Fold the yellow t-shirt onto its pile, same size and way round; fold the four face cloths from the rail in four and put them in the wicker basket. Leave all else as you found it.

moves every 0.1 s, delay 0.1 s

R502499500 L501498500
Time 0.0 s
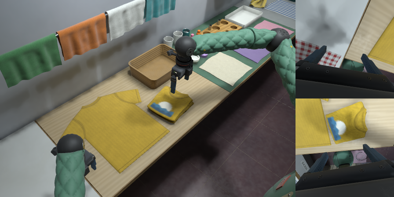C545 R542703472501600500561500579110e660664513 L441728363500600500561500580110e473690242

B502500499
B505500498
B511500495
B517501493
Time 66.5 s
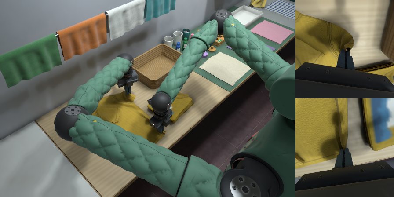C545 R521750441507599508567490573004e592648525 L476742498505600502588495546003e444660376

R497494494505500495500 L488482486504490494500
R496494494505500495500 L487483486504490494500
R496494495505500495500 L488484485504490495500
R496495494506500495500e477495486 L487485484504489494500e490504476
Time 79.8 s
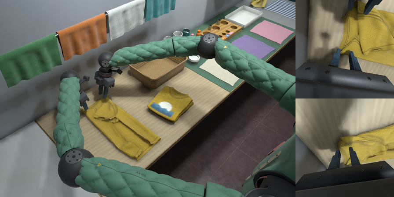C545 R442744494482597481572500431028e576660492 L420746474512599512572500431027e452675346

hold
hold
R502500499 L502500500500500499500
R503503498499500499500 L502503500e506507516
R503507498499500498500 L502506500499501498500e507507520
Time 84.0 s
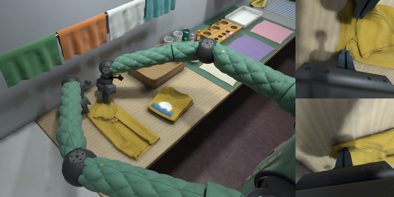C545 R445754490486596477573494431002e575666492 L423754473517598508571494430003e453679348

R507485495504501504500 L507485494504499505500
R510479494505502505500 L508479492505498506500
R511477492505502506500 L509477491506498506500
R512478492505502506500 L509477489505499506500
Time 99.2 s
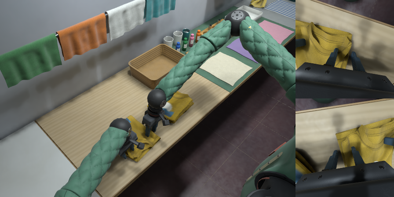C545 R508753438489599488435484425042e606640510 L482753409510599512436516425041e447671283

hold
R501500500
hold
hold
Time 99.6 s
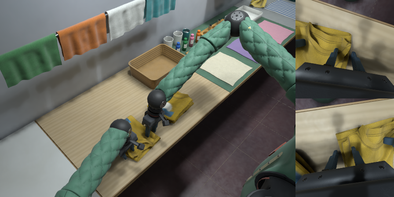C545 R508754438489599488435484425042e606641510 L482754409510599512436516425041e447671283

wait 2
R500499499499501501495 L502500500501501499496e500501503
R499500499498501502490 L503500500503501498491e500500498
R499500498497500502500 L503500501503501497500
R500500498497500502495 L503500501503500497492
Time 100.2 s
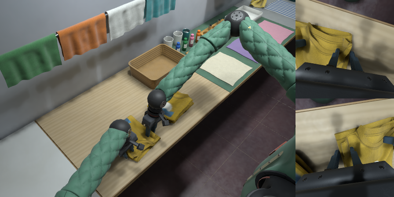C545 R507754438488598486435482426032e606641510 L483754409512598514435518426032e447670282

R499499498497500503500 L504500502503500497500
R499500498497500503492 L504500502503500498496
R499499497497500503500 L504500502503500497500
R500499498496500504495 L503500502504500496493
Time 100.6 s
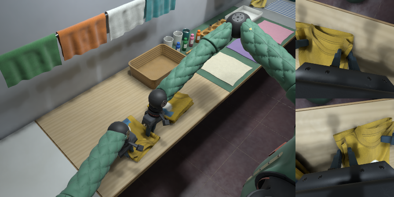C545 R507754437484597482436476427020e609644512 L484754410516597518436524427021e447672280

R500499498495500505500 L503500502505500495500
R500500498494500506495e509516506 L503500502506500495495
R499499497493500507500 L503500502507500494500
R500500498492500507500 L503500502508500493500
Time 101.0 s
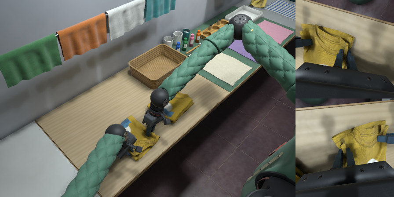C545 R506754436478594475438467429012e613648514 L484754411522594525438533429012e448674276

R501500499494500505500
L502500501
R500500499
hold
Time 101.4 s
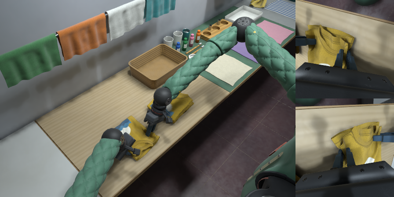C545 R506754436472590468440457432012e618652517 L485754411528591532440542432012e449675272

R501499500 L501499500
hold
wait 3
R502499500500500500494 L501499500500500500494
R502499500500500500494 L501499500500500500494
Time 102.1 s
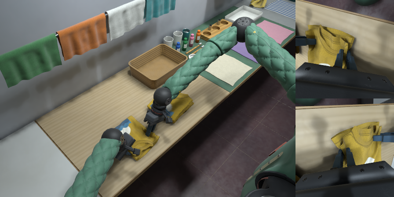C545 R505754436472590468440457432012e618652517 L485754411528591532440542432012e449675272

hold
R501500500
hold
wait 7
R501498500 L501498500500500501500
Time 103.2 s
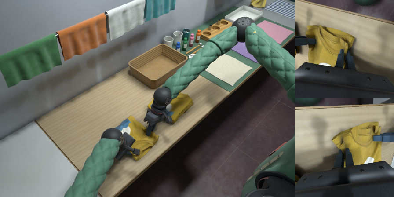C545 R505753436472590468440457432007e618652517 L485753411528590532440543432007e449675272

R501496500501500501500 L501495500
R501491500502500502500 L501491500501499502500
R500486501503499503500 L500486501502499504500
R499481501504499504500 L500482501504499505500
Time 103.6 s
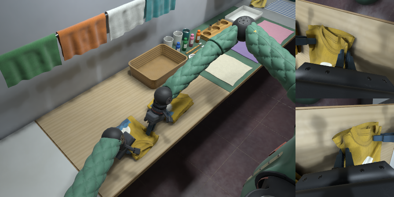C545 R505751436470590469441457431007e618651517 L484751411526591533440542432007e449675271

R499478502504499505500 L500479501504499505500
R498478502504497505500 L499478501504497504500
R497478504504496505500e501491499 L499478502504496504500
R497480505503494504500e501492499 L500480503503495504500
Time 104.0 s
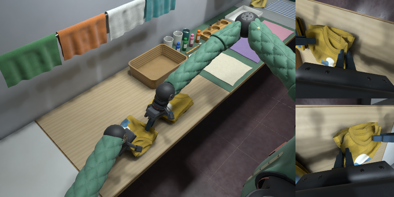C545 R504743437465590473446458427007e620646517 L484743412519590539439542433007e450672269

R497480506502493504500 L501480504503494504500
R496481507502493504500 L501481504503493504500
R495481508503493504500 L501481504503493505500e499494505
R494482508503493504500 L502482504502493505500e498493507
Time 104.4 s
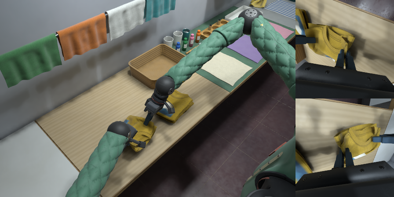C545 R502736440463589473456458421007e623642517 L483736413510589544443541429007e450670267

R494482509503494505500 L502482505502493504500e498495508
R495485510502494504500 L503484505503494503500e498496506
R496487509502495503500 L503487504503495503500e499498508
R497491506501496502500 L502491503501496502500
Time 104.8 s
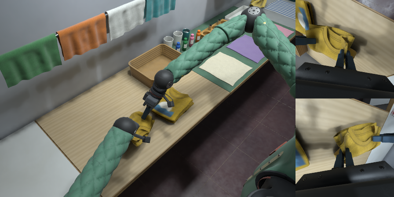C545 R499730444461588473465458416007e625640517 L484730415501588548447541426007e450667268

R498491504501498502500 L502492502501498501500
hold
hold
hold
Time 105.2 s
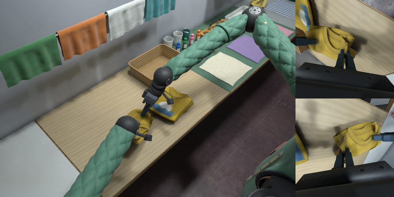C545 R498727445460587473468459415007e626640518 L484728416499587549449541425007e449667269

hold
hold
hold
hold
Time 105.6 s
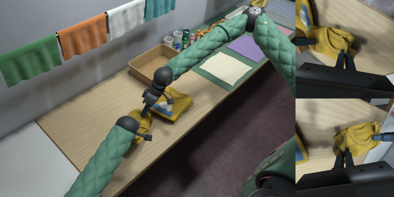C545 R498727445460587473468459415007e626640518 L484728416499587549449541425007e449667269

hold
hold
hold
hold
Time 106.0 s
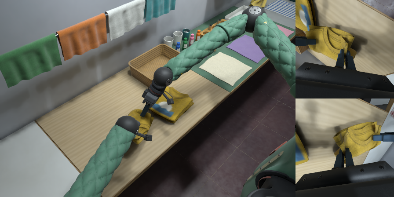C545 R498727445460587473468459415007e626640518 L484728416499587549449541425007e449667269

hold
hold
hold
hold
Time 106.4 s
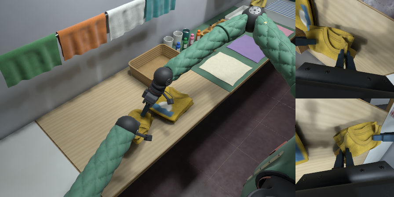C545 R498727445460587473468459415007e626640518 L484728416499587549449541425007e449667269

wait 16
R500497501500498501500 L502497501500498501500
R499495502500497501500 L503495501500496501500
R498493505501494501500 L505492502500494501500
R498490507501491502500 L507490503500492502500
R497488509501489503500 L508488505501489503500
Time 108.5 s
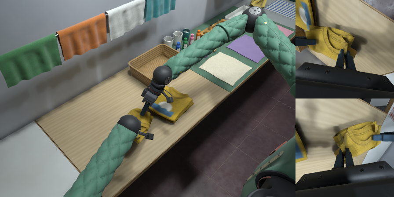C545 R497726446460587471472459413007e626640518 L485726416496587548452541422007e449666270

R496487510500488503500 L510487506501488503500
R495486510500487503500 L511486506501487503500
R496486510500487503500 L511486507500487503500
R497487510501487503500 L512487507500487503500
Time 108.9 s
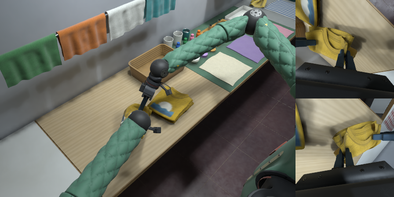C545 R495721450462586465489458410007e628644519 L488722418484586548464540416007e448665277

R498488510501487503500 L512488508500487503500
R499488510501487503500e496512500 L513489508501487503500e496495533
R500489509500488503500e496514500 L513489508501487502500
R500490508500488503500 L513490508500487502500
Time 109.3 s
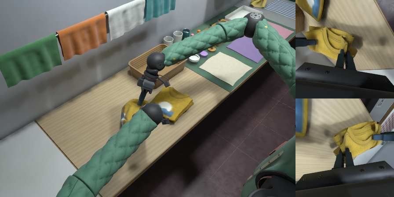C545 R494717454466585459508459409007e629648520 L492717422472585544478539411007e446663289

R501491508501487503500 L514490509500487503500
R502491508501487502500 L515492510500487503500
R503492507500487502500 L516492510500487502500
R503492507500487501500 L517492510500487501500
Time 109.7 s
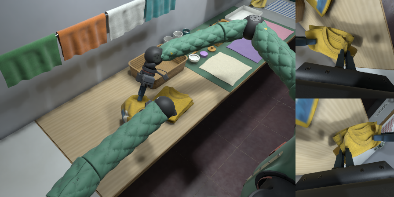C545 R493714458471584454525460412007e630652520 L497714426462584539494539408007e445661303

R504492507500487501500 L518492511500487501500
R504492507500487501500 L518492512500486501500
R505493507499487501500 L519492513499486501500
R505493508500487501500 L520493513499487501500e509494547
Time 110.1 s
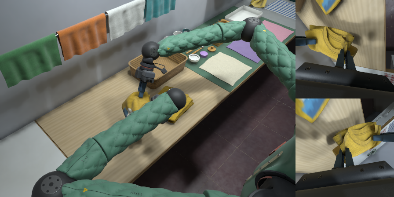C545 R494711461479584449542461418007e629655520 L504711430454583531511539409007e446660320

R505493508500487501500 L521493514500487501500e510485545
R505493507500487501500 L520493514500487501500e512476543
R506494507500486500500 L521494515500487501500e515473544
R507494508500486500500 L520494516499487501500e517471543
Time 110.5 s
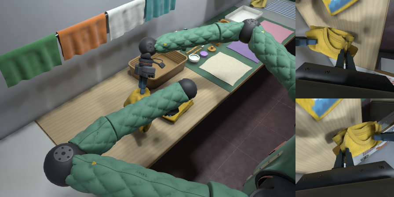C545 R496709464488583445557461428007e627657520 L512709436448583521527539412007e450653339

R507495508500487501500 L521495516499486501500e520471544
R508497509500487501500 L520496516500486501500e521471540
R509497509500487501500 L519497517500487500500e522473537
R510498509500489500500 L518498518500489499500e522477534
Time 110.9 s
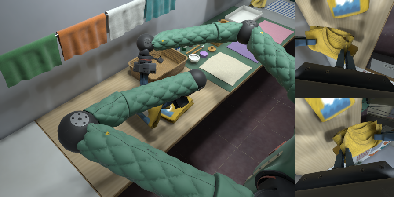C545 R499707468498583444570461440007e625658519 L520708443444582510543539419007e458640356

R510498510501491499500 L519499520501491499500e523478533
R512500512501491499500 L520499521501492499500e525476532
R513500513501492499500 L519500520501492499500e526477530
R514501515501493499500 L518501520501493499500e525481528
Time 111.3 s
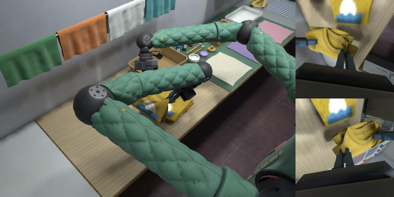C545 R503707473506583445578461451007e626658520 L528708452444583503554539425006e469628370

R513501516502493499500 L518501521502493499500e522492527
R513501515501494499500 L516501519501494499500e516504524
R510501512501495499500 L514502515501495499500e511511520
R508501508501496500500 L510501510501496499500e508509515
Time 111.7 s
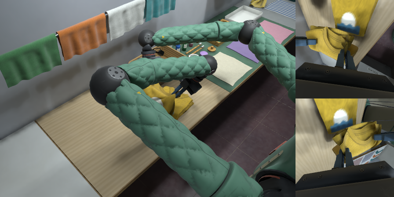C545 R509708480513584446582461458007e628658520 L535709461444583498562540432006e478622381

R505500504501497500500 L507500506
hold
hold
hold
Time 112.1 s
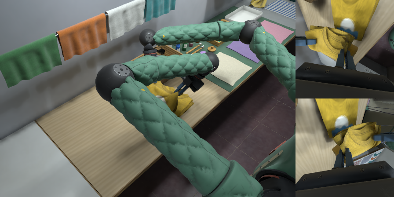C545 R511709483515584448583461461007e629658521 L538710465445584497564539434006e481623385

hold
L500499499
hold
R499498498 L499499498
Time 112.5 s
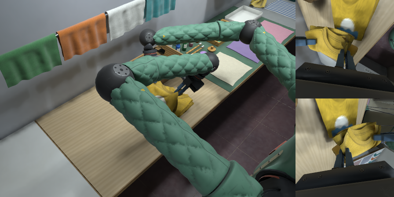C545 R511709483515584448583460460007e629658521 L538710465445584497564539434006e481623385

L499499498
hold
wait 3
R500499498
R500500498
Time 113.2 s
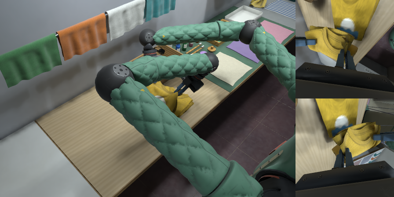C545 R511709483515584448583461460007e629658521 L537710465445584497564539434006e480623385

R501501499 L501501499501499500500
R502504501 L503504500
R504508502 L505507501501500499500
R505511504501500499500 L506510503501500499500
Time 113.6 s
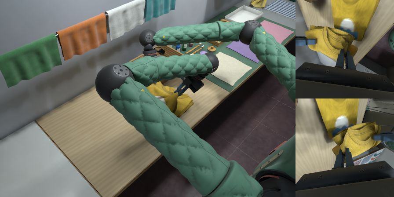C545 R511710483515584448583461460007e629659521 L538711465445584497565540435006e481624386

R506513505 L506512504502500499500
R507514506502500499500 L507513505502500499500
R508515507502500499500 L508513507503500498500
R508513508503499498500e496503499 L509512508503499498500
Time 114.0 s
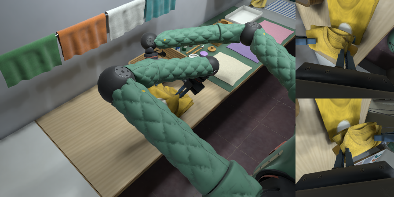C545 R513716485516584449582460460007e631661521 L540716467446584499565540435006e481628388

R508512509504499497500 L508512509504499497500
R508510510504500497500 L509511510504500497500
R509510512504500497500 L509510511504500497500e503513509
R510510512504500498500 L510510512504500497500
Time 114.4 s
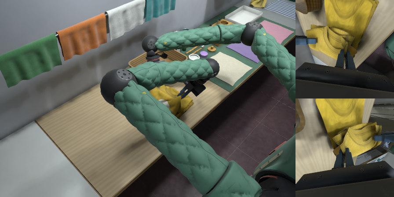C545 R517722490519586453581459458007e632661522 L544722472449586503567541438006e482633391

R510510511504500498500 L510510512505500497500
R509511511505500497500 L510511511505500497500
R508511511505500497500 L509511510504500497500
R508512510505500497500 L508512510505500496500
